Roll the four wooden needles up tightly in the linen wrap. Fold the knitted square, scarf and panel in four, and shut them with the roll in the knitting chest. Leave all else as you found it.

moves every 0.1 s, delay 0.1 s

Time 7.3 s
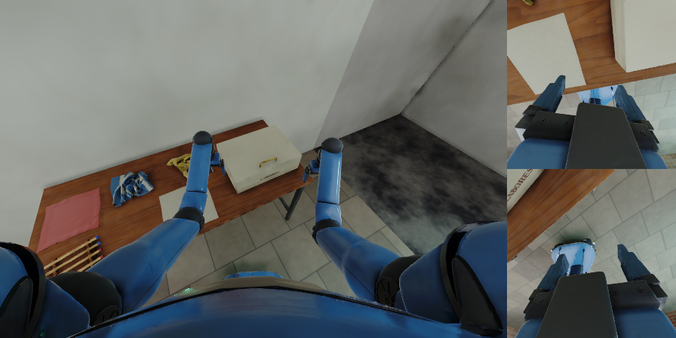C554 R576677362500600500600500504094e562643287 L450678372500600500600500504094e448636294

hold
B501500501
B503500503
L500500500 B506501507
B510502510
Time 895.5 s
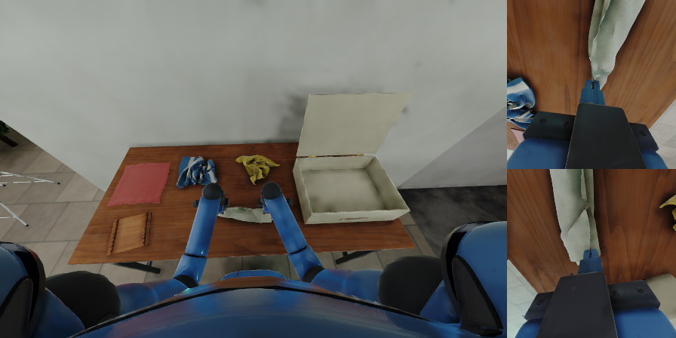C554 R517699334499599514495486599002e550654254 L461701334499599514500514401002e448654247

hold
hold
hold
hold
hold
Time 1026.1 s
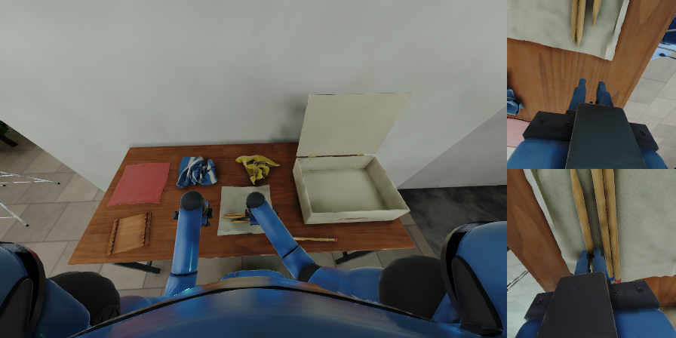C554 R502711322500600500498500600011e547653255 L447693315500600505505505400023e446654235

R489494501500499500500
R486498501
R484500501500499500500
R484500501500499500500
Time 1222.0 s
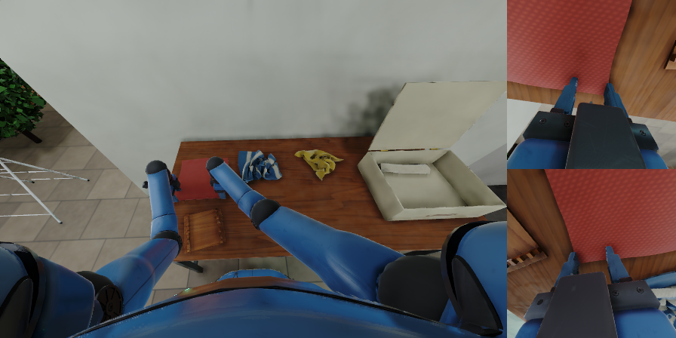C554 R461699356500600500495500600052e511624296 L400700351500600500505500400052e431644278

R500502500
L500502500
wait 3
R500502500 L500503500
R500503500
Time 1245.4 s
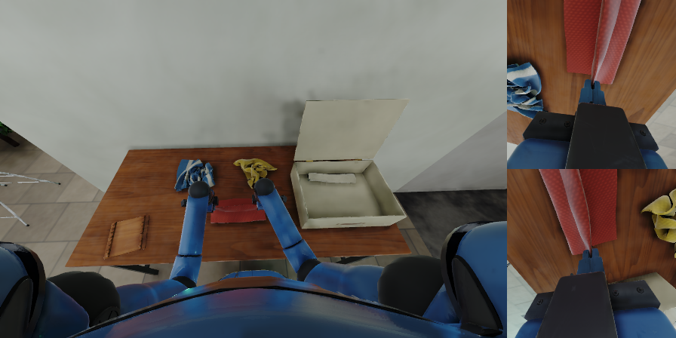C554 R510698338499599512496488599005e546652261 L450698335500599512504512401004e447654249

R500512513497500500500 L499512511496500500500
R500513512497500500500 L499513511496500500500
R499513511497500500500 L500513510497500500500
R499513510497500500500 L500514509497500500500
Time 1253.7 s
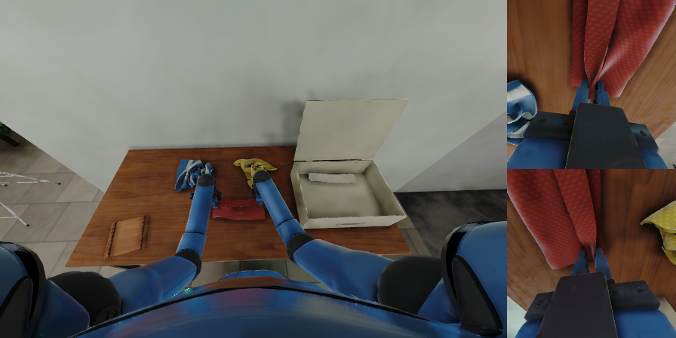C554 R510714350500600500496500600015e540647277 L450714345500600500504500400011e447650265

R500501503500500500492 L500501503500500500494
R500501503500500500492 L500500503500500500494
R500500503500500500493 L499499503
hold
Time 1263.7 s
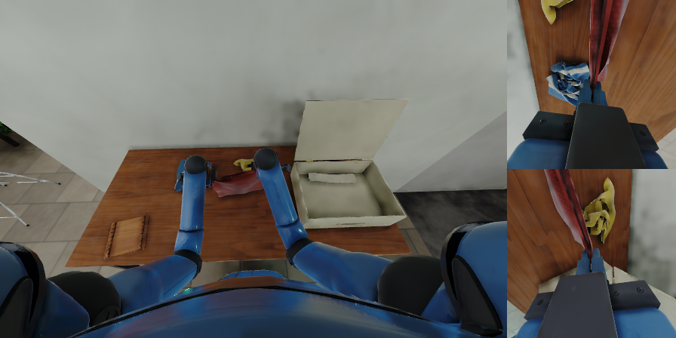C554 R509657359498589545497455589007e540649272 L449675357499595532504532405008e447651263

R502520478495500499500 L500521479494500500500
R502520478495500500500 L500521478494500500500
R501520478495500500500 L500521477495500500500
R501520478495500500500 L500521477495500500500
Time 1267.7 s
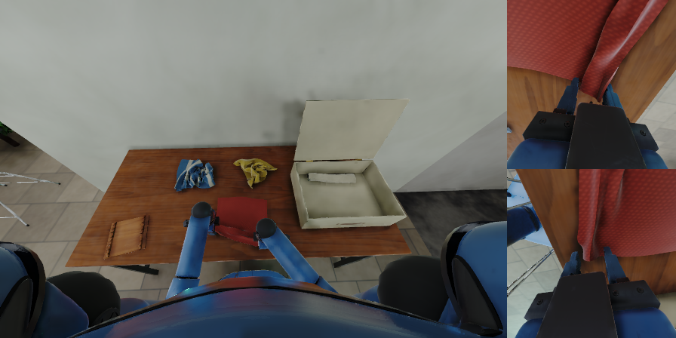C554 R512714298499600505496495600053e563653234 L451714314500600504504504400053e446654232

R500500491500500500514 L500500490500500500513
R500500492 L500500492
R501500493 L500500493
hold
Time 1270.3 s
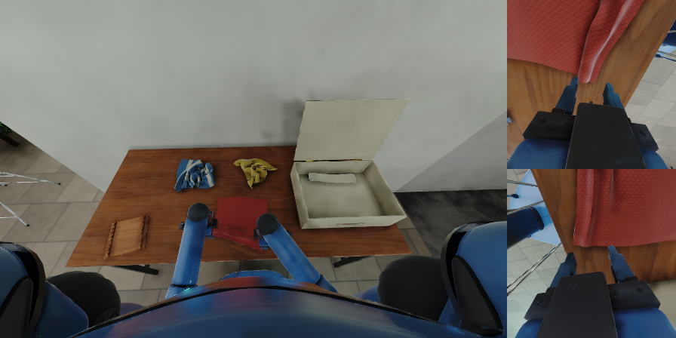C554 R512703300499600503498497600062e560654236 L451706308500600502504502400035e446654227

R501498523498503499500 L498510495
R501498523498503499495 L499510497499500500494
R501499522499502500500 L500510499
R501500522499502500500 L500510500500500500495
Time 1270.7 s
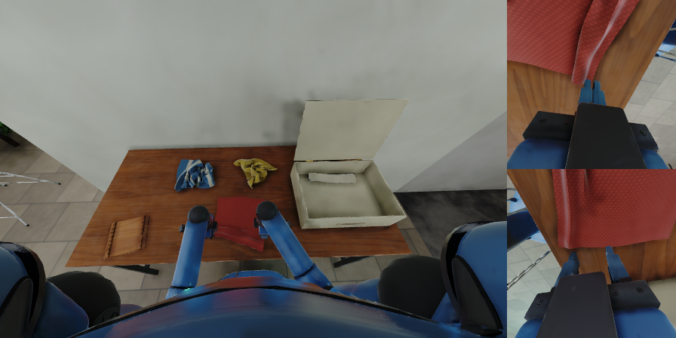C554 R513702310500600501503499600052e554654244 L450711306500600500504500400005e446653226

R501502521 L500509501
R500504517 L500508501
R499505513 L500506501
R499504510 L500505500
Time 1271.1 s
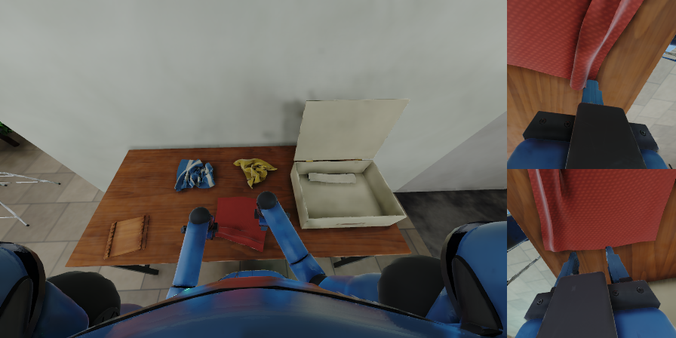C554 R513704319500600500504500600052e551654250 L450714306500600500504500400000e446653226

L500504500
L500504500
L500504500
L500504500
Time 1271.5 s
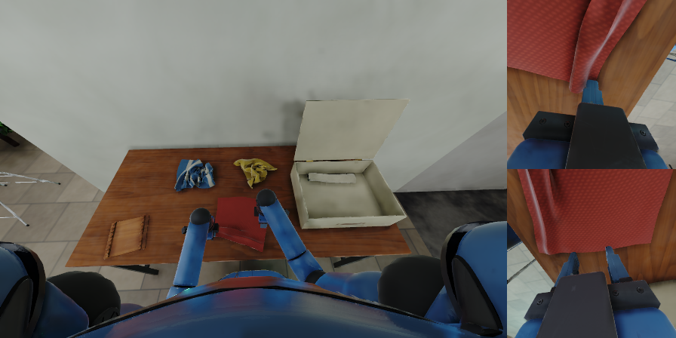C554 R513705320500600500504500600052e551654251 L450717306500600500504500400000e446654226

hold
L500501500
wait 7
L500501499
L500501497
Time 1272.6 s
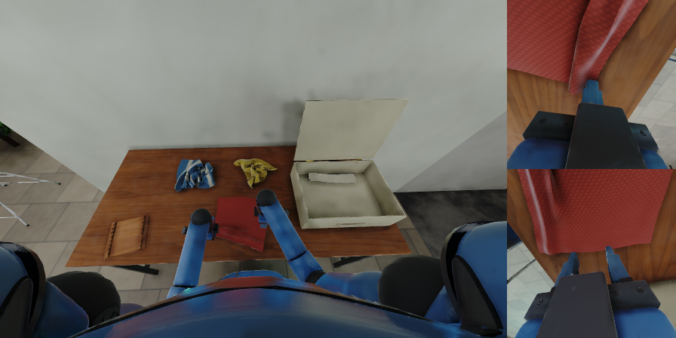C554 R513705320500600500504500600052e551654251 L450717306500600500504500400000e446654227

L500501495
L500501492
L499501490
L499502490
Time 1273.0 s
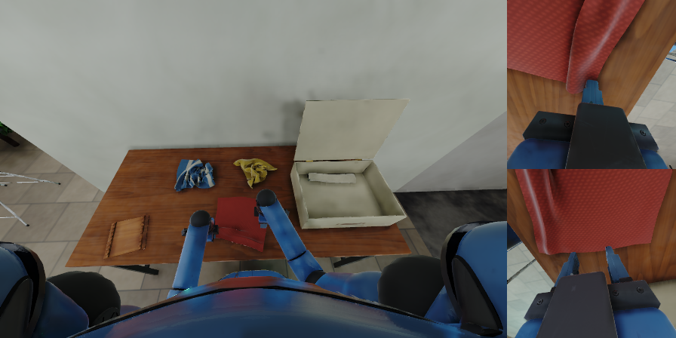C554 R513705320500600500504500600052e551654251 L450717304500600500504500400000e446653225

L500502490
L500501489
L500501488
L499502489
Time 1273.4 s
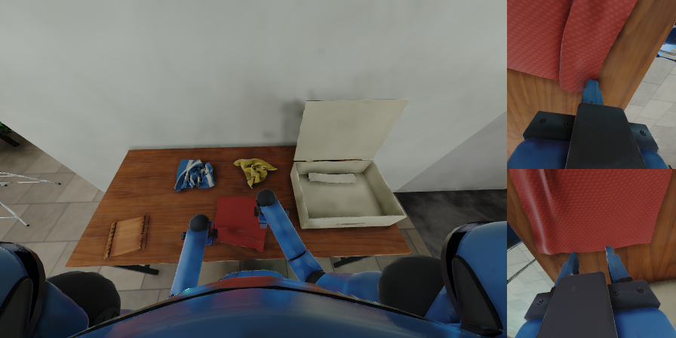C554 R513705320500600500504500600052e551654251 L450717300500600500504500400000e445652220

L499502489
L500501489
L500501489
L499502489
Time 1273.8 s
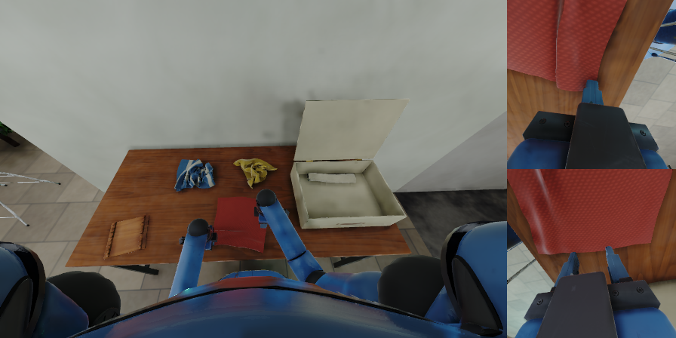C554 R513705320500600500504500600052e551654251 L450717295500600501504501400000e445651216

L499501491
L500501493
L500502495
hold
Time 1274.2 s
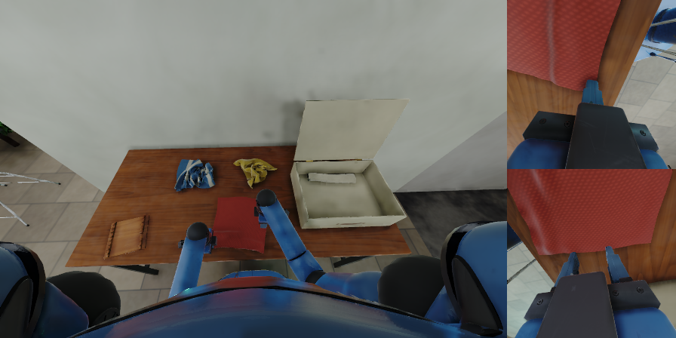C554 R513705320500600500504500600052e551654251 L450717293500600501504501400000e445651213

hold
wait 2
L500494500500500500510
L500487500499500500512
L500480503
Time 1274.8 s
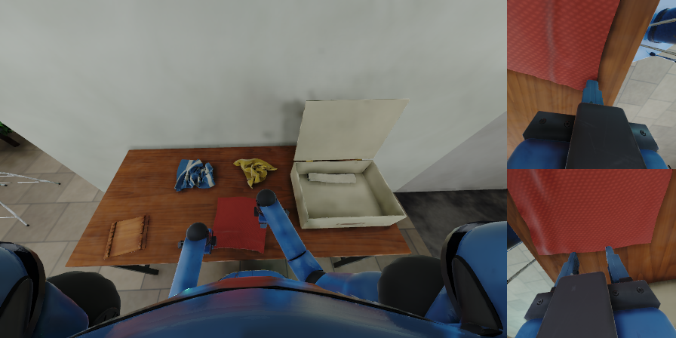C554 R513705320500600500504500600052e551654251 L450715293500600501504500400000e445651213

L501475508500501500529
L503478519500502500500
L506484530500503500531
L507488536500503500500
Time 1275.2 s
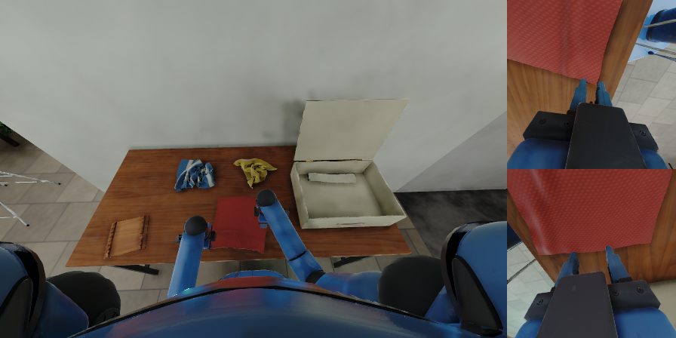C554 R513704321500600500504500600052e551654251 L451706299500600500502500400035e445653221

R500500501 L506491536500503500508
L506496534500503500500
L506501530500503500500
L505503523500503500500
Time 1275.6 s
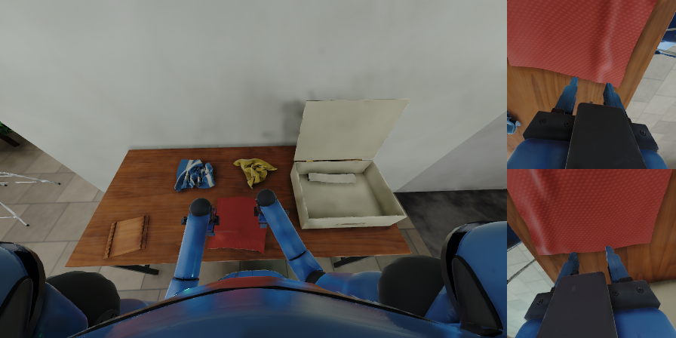C554 R513705320500600500504500600052e551654250 L454703314500600500498500400050e446654236

L503502516
L501501508
L501500502500500500503
hold
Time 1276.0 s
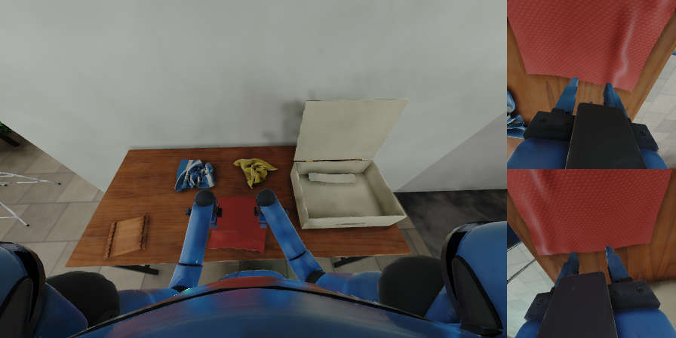C554 R513705320500600500504500600052e550654251 L455704320500600500495500400050e447654241

hold
hold
hold
hold
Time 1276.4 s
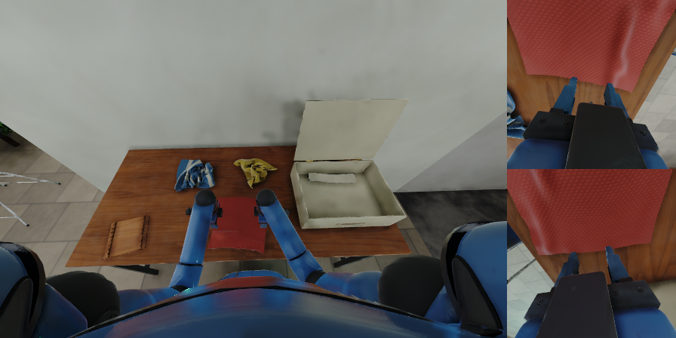C554 R513705320500600500504500600052e551654251 L455704320500600500495500400053e447654241

hold
R500510500 L500510503
R500520500 L500520506
R501523500500501500500 L500523508
R500521500 L500521508
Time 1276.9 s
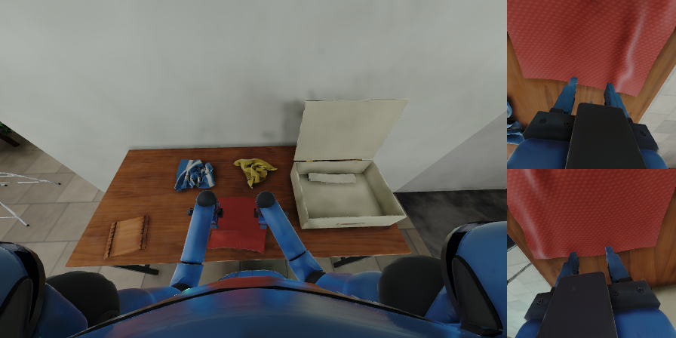C554 R513711321500600500505500600052e551654251 L455711322500600500495500400053e447654243

R500516500 L500515504
R500509500 L500509501
R500504499 L500505500
R500503499 L500503499
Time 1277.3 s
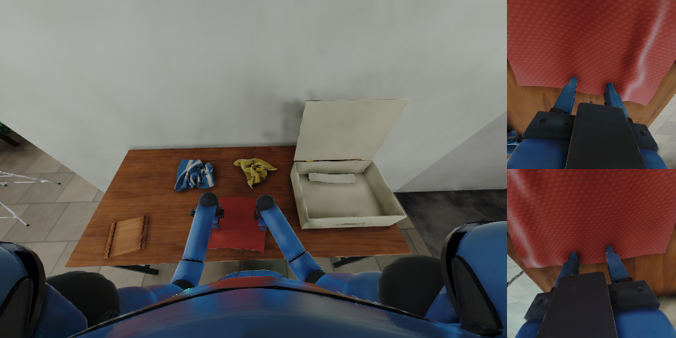C554 R513716321500600500505500600052e551654250 L455716323500600500495500400053e447654244

L500502499
R500501500 L500501500
R500501500 L500501500500500500497
L500500500500500500496
L500500500500500500509
hold
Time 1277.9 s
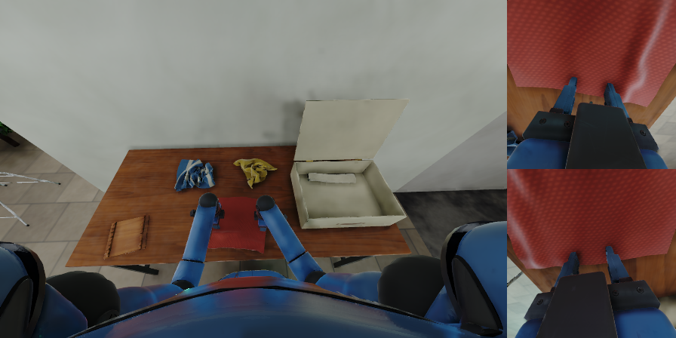C554 R513717321500600500505500600052e551654250 L455717323500600500495500400053e447654244

hold
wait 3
R500501500 L500501500
R500502500 L500502500
L500503500
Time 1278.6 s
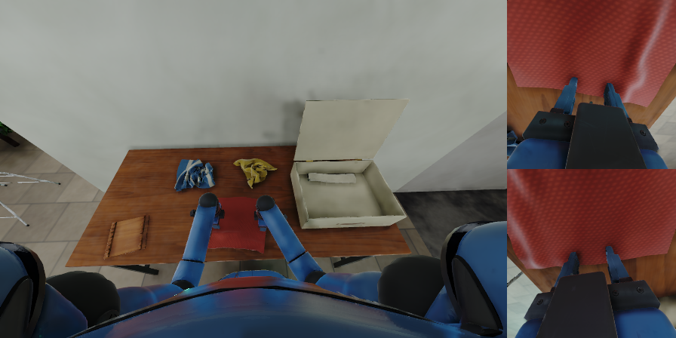C554 R513717321500600500505500600052e551654251 L455717323500600500495500400052e447654244

R500502500 L500503500
hold
hold
R500503500500500500495 L500503500500500500495
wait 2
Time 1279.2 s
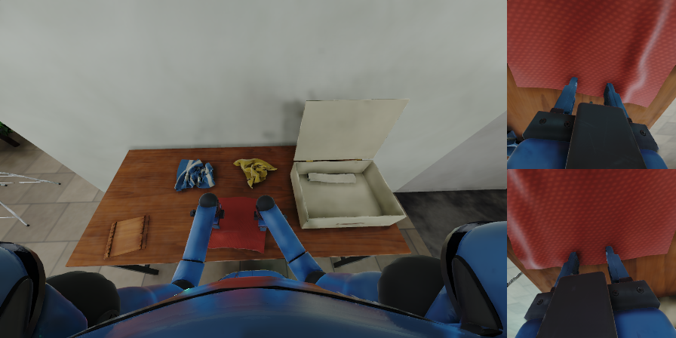C554 R513717321500600500505500600051e551654251 L455717324500600500495500400052e447654244

hold
hold
hold
R500503500499500500496 L500502500500500500496
hold
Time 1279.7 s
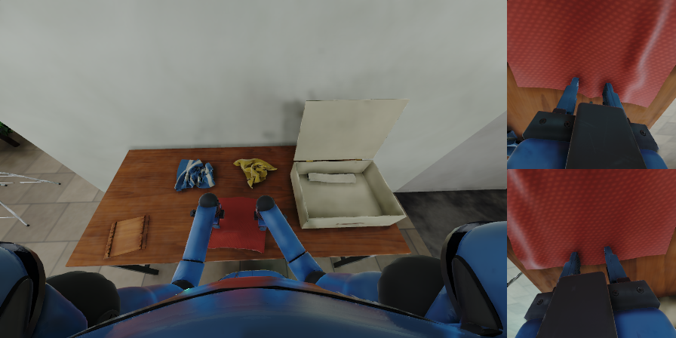C554 R513717321500600500505500600044e551654251 L455717324500600500495500400044e447654244

L500503500
hold
R500502500500500500496 L500503500500500500496
R500503500
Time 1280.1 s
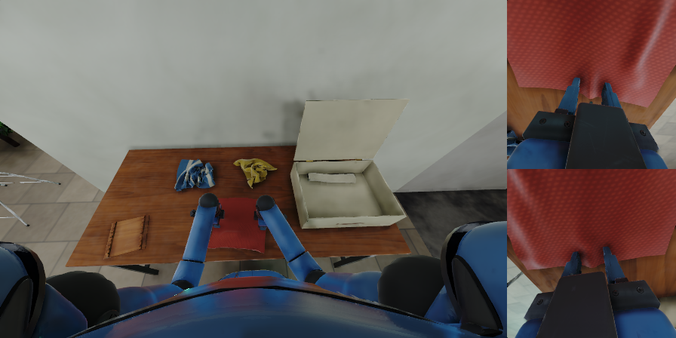C554 R513717321500600500505500600040e550654251 L455717324500600500495500400040e447654244

hold
hold
R500503500500500500495 L500503500499500500495
hold
hold
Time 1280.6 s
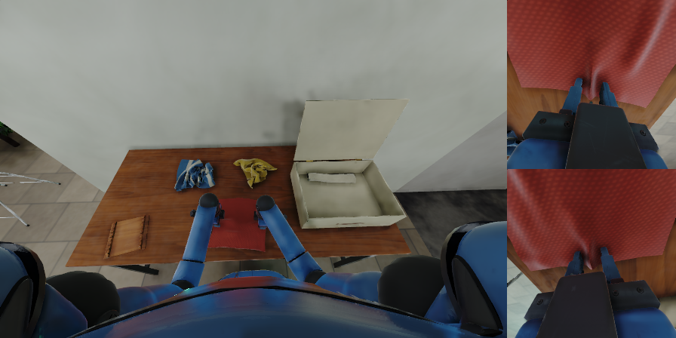C554 R513717321500600500505500600035e551654251 L455717324500600500495500400035e447654245

hold
R501504500499500500496 L500503500500500500496
hold
hold
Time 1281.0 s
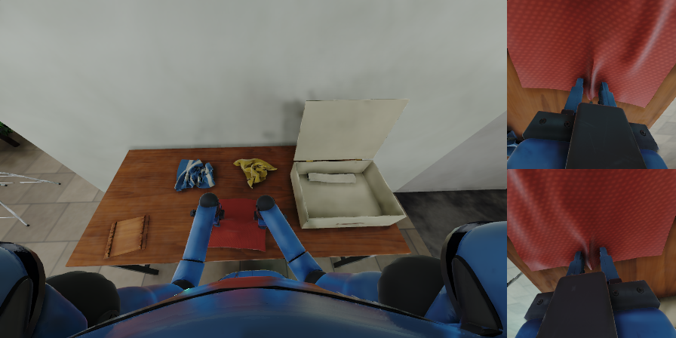C554 R513717321500600500505500600032e551654251 L455717324500600500495500400032e447654245

R501503500
R501503500500500500496 L500504500500500500496
hold
R500504500 L500503500
hold
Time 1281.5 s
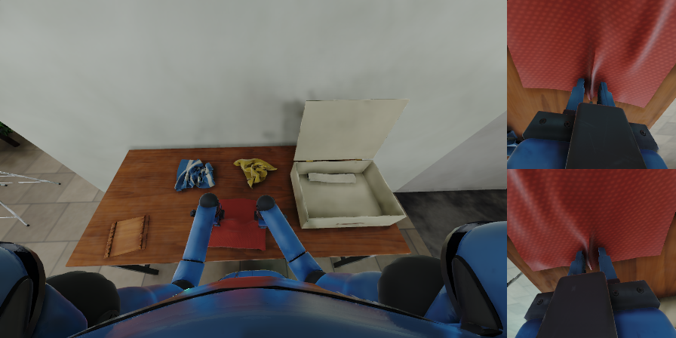C554 R513717321500600500505500600028e551654251 L455717324500600500495500400028e447654244

R500503500500500499495 L500503500500500500495
hold
R501504500499500500500 L500504500
hold
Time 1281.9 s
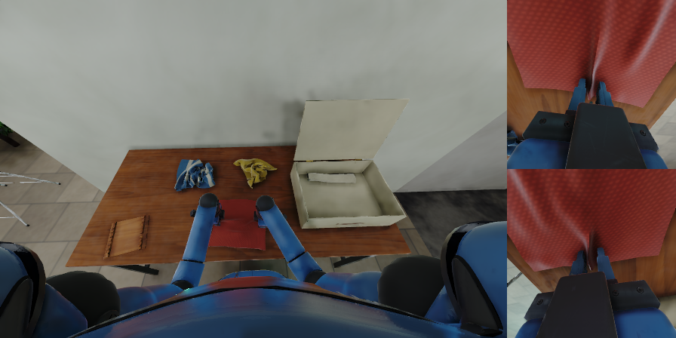C554 R513717321500600500505500600023e550654251 L455717324500600501495501400023e447654244

R500503500500500500496 L500503500499500499496
hold
L500504500500500500500
R501504499
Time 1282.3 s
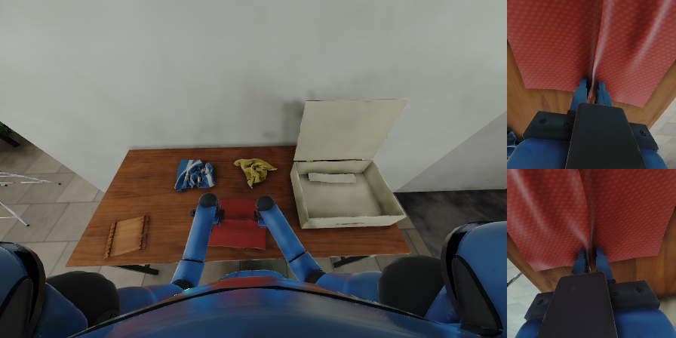C554 R512717321500600500505500600020e550654251 L455717324500600500496500400020e447654244

R501504499499500500495 L500503500500500500495
hold
R500503500
L500504500
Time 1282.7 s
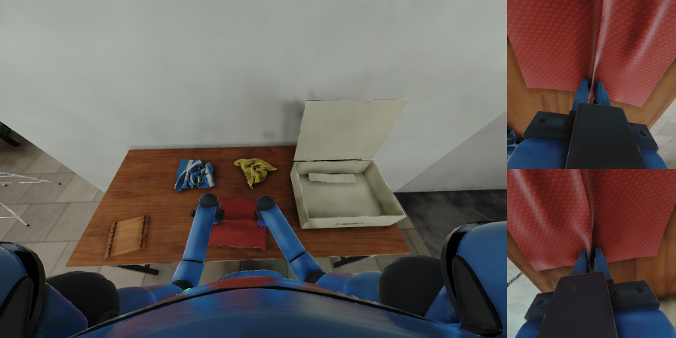C554 R513717321500600500505500600016e551654251 L455717324500600500496500400016e447654244

R500504500500500500496 L500504500500500500496
hold
hold
hold
R501503500499500500496 L500504500499500500496
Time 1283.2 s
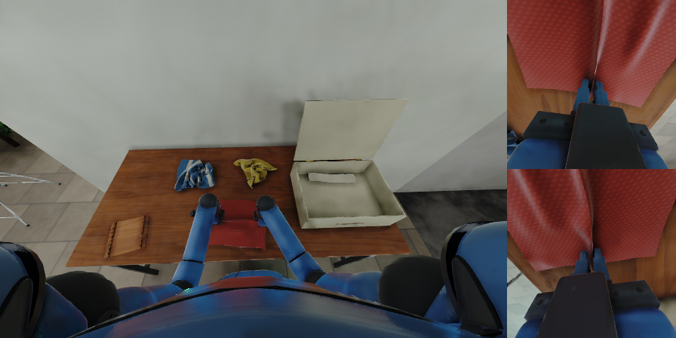C554 R513717321500600500505500600013e551654251 L455717324500600501496501400013e447654244

L500504500499500500504
hold
hold
L499504500500500500490
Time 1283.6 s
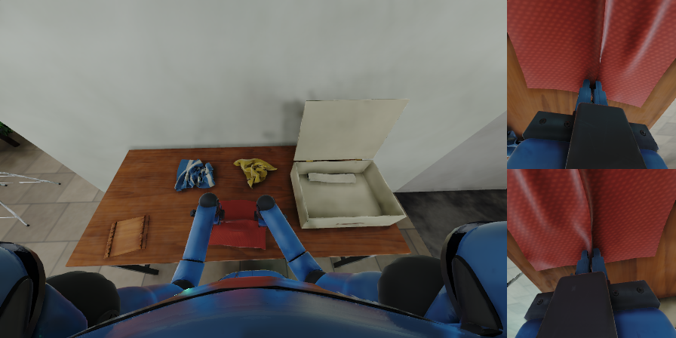C554 R513717321500600500505500600009e551654251 L455717324500600500496500400009e447654245

R500504500
hold
R500503500
hold
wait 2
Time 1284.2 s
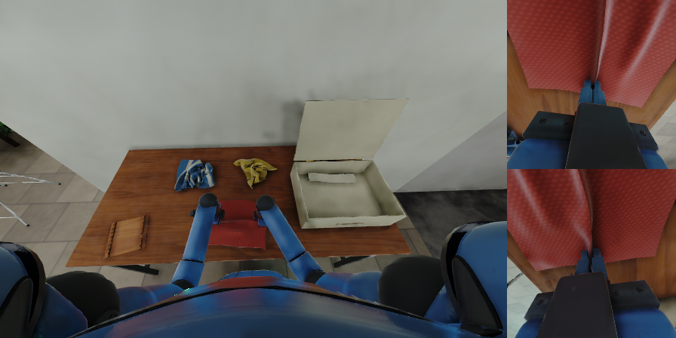C554 R512717321500600500505500600009e550654251 L455717324500600501496501400005e447654244

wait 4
R500504500
hold
hold
R500503500
hold
hold
hold
R500504500
hold
hold
R500503500
hold
hold
R500504500
hold
hold
hold
R500503500
hold
hold
R500504500
hold
hold
hold
R500503500
hold
hold
R500504500
hold
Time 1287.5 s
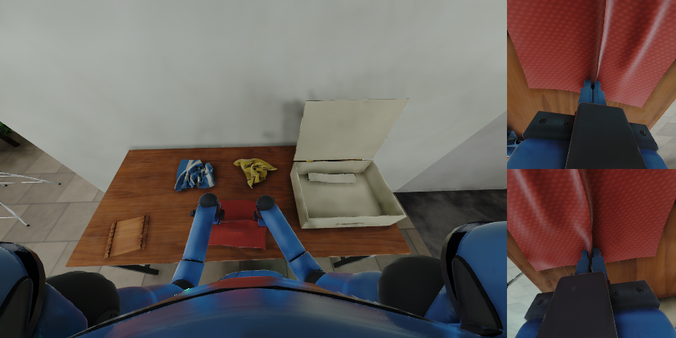C554 R512717321500600500505500600009e550654251 L455717324500600501496501400005e447654244

hold
R500503500
hold
R500504500
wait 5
R500503500
hold
hold
R500504500
hold
hold
hold
R500503500
hold
hold
hold
R500500501
hold
